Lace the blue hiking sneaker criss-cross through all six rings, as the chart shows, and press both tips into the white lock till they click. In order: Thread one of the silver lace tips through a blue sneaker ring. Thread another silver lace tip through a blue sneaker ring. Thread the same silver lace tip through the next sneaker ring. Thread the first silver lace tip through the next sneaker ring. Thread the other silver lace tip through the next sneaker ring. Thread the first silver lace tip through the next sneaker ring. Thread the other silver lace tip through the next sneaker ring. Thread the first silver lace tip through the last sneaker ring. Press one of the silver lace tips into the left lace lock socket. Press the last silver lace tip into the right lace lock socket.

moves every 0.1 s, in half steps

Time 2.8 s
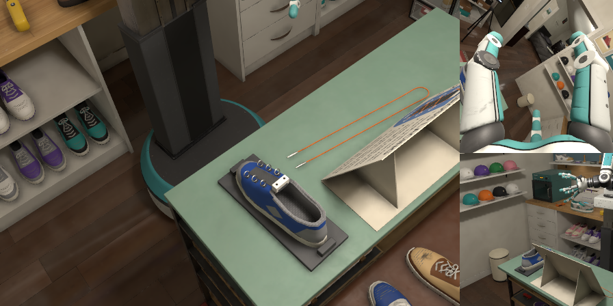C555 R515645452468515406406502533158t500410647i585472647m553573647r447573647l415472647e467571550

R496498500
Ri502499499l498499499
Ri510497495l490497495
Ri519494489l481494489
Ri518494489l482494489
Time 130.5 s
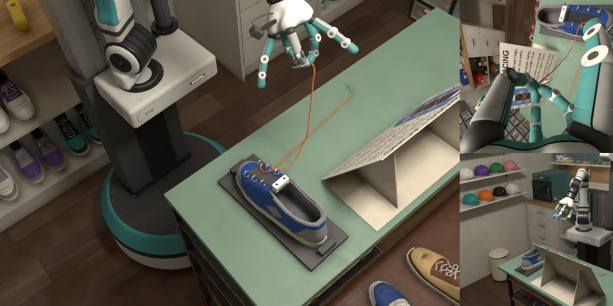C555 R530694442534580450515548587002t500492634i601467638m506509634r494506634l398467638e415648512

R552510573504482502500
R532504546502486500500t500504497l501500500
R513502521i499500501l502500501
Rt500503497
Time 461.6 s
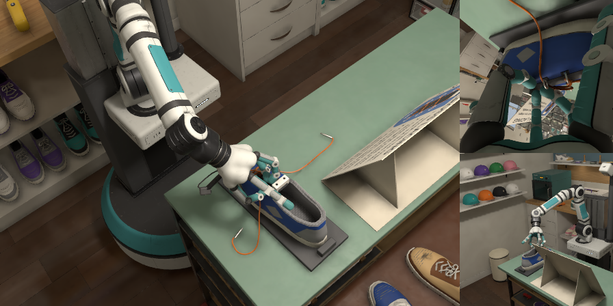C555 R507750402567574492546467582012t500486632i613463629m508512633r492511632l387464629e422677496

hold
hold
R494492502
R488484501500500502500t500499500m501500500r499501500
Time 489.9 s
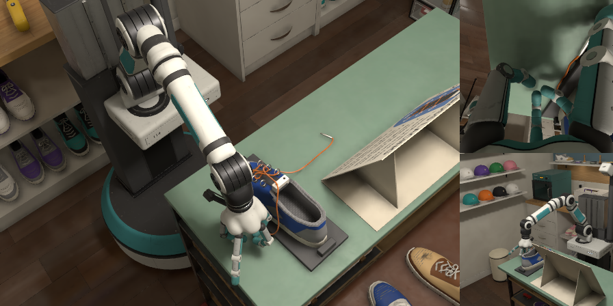C555 R494775379511599487599490503015t500485632i611463630m509512633r491512632l388464629e437688472

R511502489
R515498485i502500498
R515498481
R517498479i503501498
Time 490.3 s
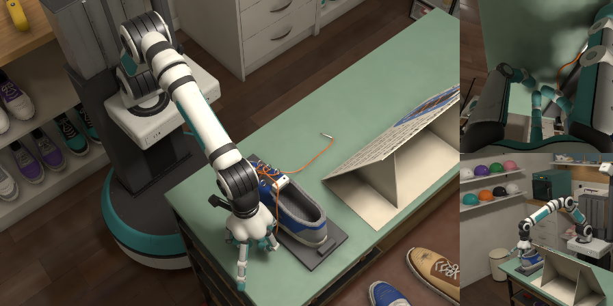C555 R497776376511599487599490503015t500485632i611462630m509512633r491512632l388464629e440691469

R519498479
R517496479
R513494479i503502497
R501488484i502502499
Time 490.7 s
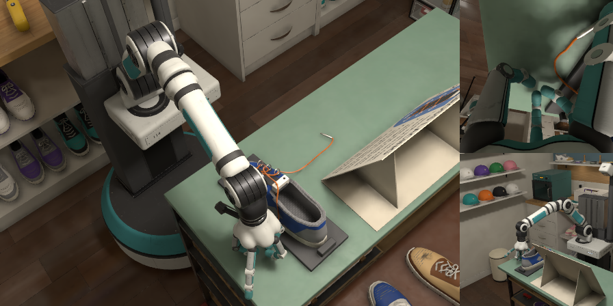C555 R502775371511599487599490504015t500485632i614462628m509512633r491512632l388464629e443695465

R489482489i500502500
R486480493i498500501
R486484497i498500502
R492490500i499499501
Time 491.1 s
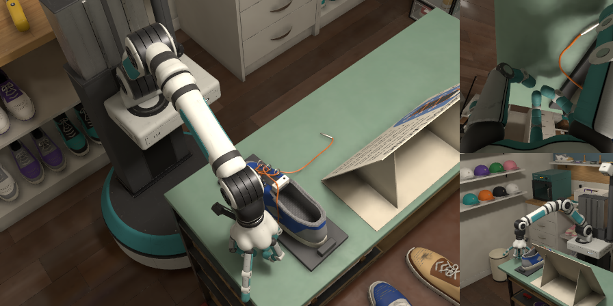C555 R500772369511599487599490503015t500485632i613464628m509512633r491512632l388464629e442695464

hold
hold
hold
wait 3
R496500508502490502500t500501499m499499499r500499499
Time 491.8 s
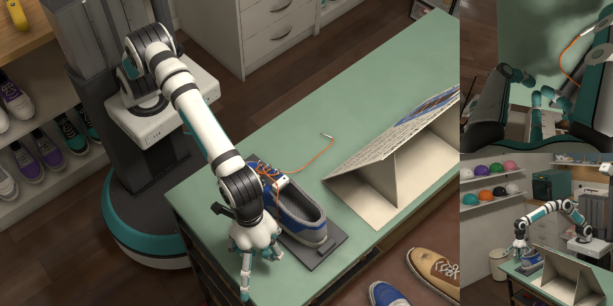C555 R499771369511599487599490503015t500485632i613463629m509512633r491512632l388464629e442695464

R493502518504474502500t500503498i496501503m498498498r501498498l501500501
R490506533508454504500t500501500i499500500m499500499r500499500l499500500
R486508545512436503500t500502499i498501502m498499499r501499499l501500501
R486510547514432501500i496502504m499498499r501498499l505502505
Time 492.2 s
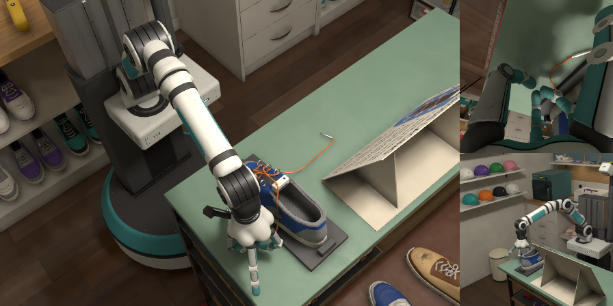C555 R498773376511599497593491535012t500486632i611464630m508511632r492511632l387463629e441694465

R486512543512438501500t500499501i502500499m500500501r500500501l501500500
R492514532508454500500l498499499
R495516520506474500500
R499516510502488500500
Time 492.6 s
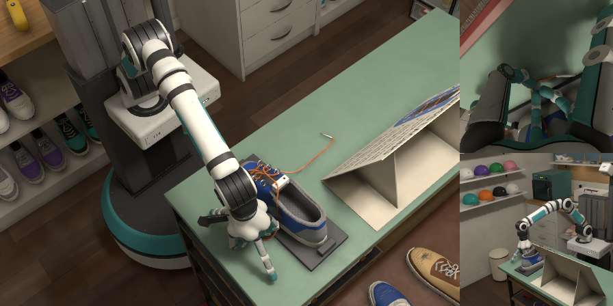C555 R496777383510599507575488565012t500486632i613464629m508511632r492511632l388463629e440693466

R500516504
R500512504500500500500
R498508502
Ri501499499
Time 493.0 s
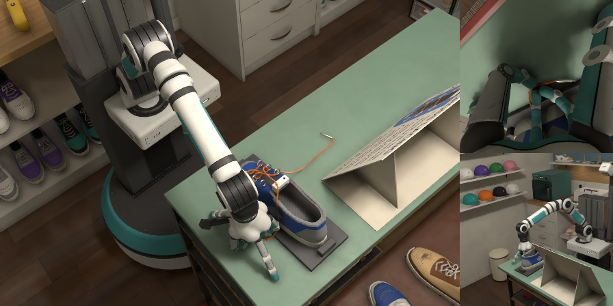C555 R496779384510599507574488566012t500486632i613464629m508511632r492511632l387463629e441693465

Rt500501500i499500500m499499500r501499500
Rt500504501i499500500m497496500r503496500
hold
Rt500504501m497496500r503496500
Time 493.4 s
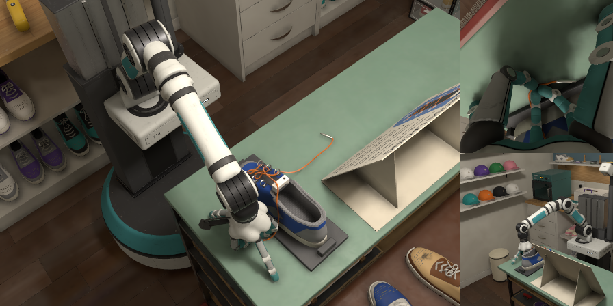C555 R496779384510599508574488566006t500490632i613463628m507508633r493508633l387463629e441694465

Rt500504500m496495500r504496500
Rt500504500i500500501m495495501r505495501
Rt500504501m495495501r505495501
Rt500505500m494495499r506495499
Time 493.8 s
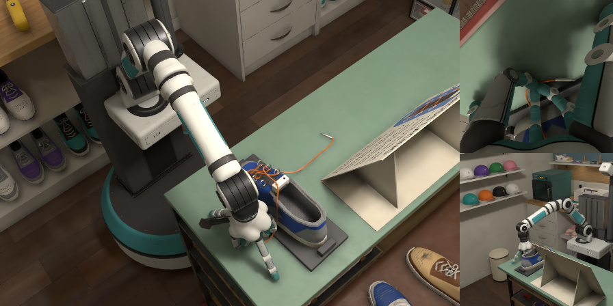C555 R496779384510599507574488566000t500492634i614463628m506504635r494505636l387463629e441693465

Rt500506499r506495498
Rt500503497m495498498r505497498
Rt500505495i497501502m494496496r506495496l503501503
Rt500506494i494502505m493495495r507495495l506502505
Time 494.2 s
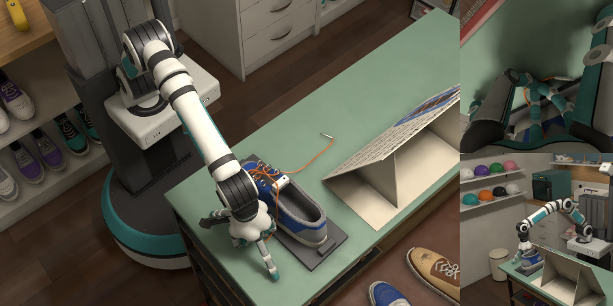C555 R496779384510599507574488566000t500493635i612464630m506504636r494504637l388463629e441693465

Ri494502505
Ri494502505l506502505
Ri494502505l506502505
Ri494502505l506502505
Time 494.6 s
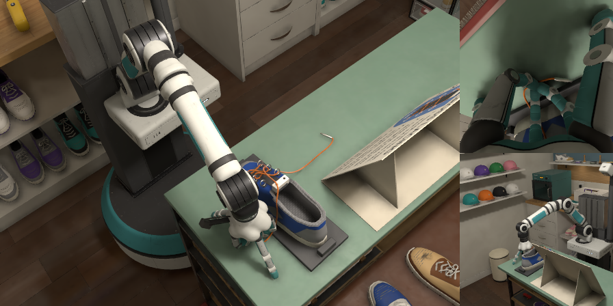C555 R496779384510599507574488566000t500493635i609465633m505504636r494504636l394465635e441693465

Ri494502505l506502505
hold
Rl506502505
hold
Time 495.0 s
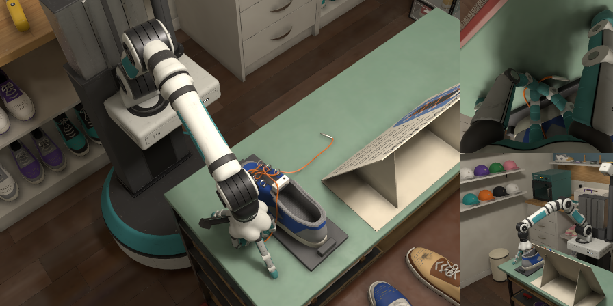C555 R496779384510599507574488566000t500493635i608466633m505503636r494504637l394466636e441693465

Rt500507494i494501505m493495495r507495495l504501503
R496502498500500502500t500510491m492493492r509492492
R492496494496502504500t500511490m491492491r509492491l504501503
R485492487494504506500i493501505r509492491l504500503
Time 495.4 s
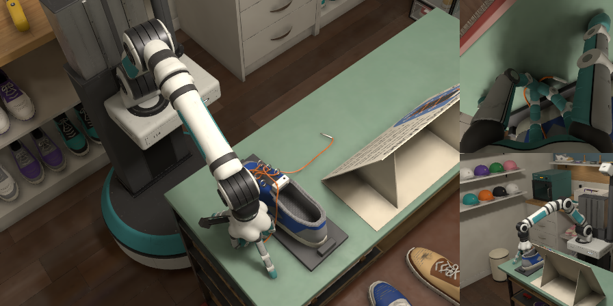C555 R496778383508600505575491566000t500493635i606467635m505503636r494503637l397468638e441693466

R479488479492506508500i494501504
R474490469492508506500i496501503l502500501
R476492465492510504500i496501502
R490496462494508502500i496501502
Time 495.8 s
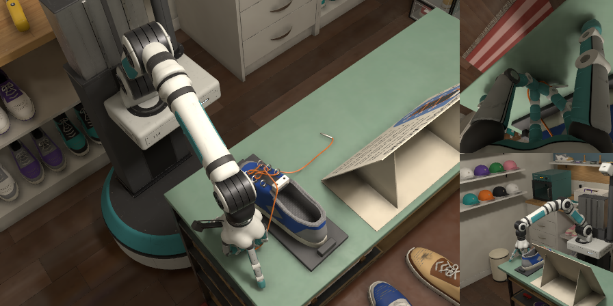C555 R491776376503600499579499561000t500493635i599468641m505503636r494503637l401468640e440694464

R506498464496506500500i498501501l502501501
R518498465i496501502l503501502
R523498471498500498500i495501503l504501502
R519498479l504501502
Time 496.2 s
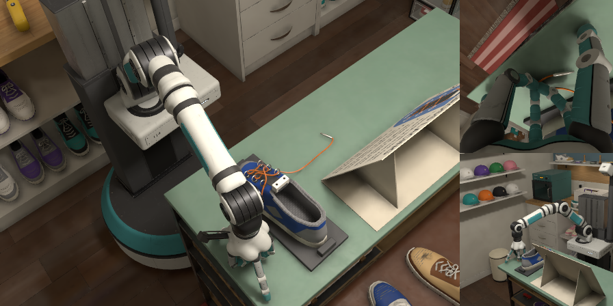C555 R494776369503600498580499559000t500493635i595469642m505503636r494503637l403469642e443700459

R513498487l502500501
Rt500506493i502499498m494497494r506497493l495498497
Rt500497496i509498494m500504496r500504496l488496492
Rt500492498i516495488m504510500r496510500l488496491
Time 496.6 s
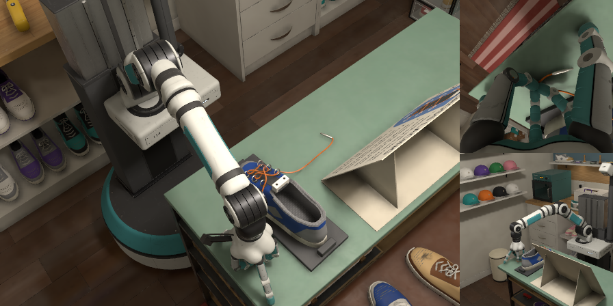C555 R496776367503600497580499560000t500492633i596468641m506504635r494504635l400467640e445702457

Rt500492499i517495488m504510500r496511500l490497492
R498498500i510497492m503507499r497506499l491497492
Ri505498495m501502498
Ri502499498
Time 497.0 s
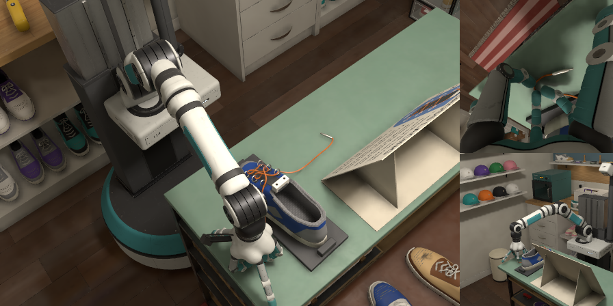C555 R496776367503600497580499560015t500485632i611464630m509513633r491513633l388463630e445701457

hold
hold
R498490504496502498500
R499480510494504496500t500498500m501501500r499501500
R499466524494508494500
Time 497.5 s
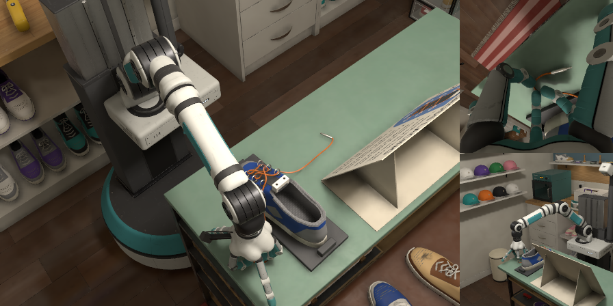C555 R496774368505600495581499558016t500484632i613463629m509513633r491513633l387463629e444699459

R498462538496514492500t500499500
R498468540496514494500
R500482532498512498500
R501492518
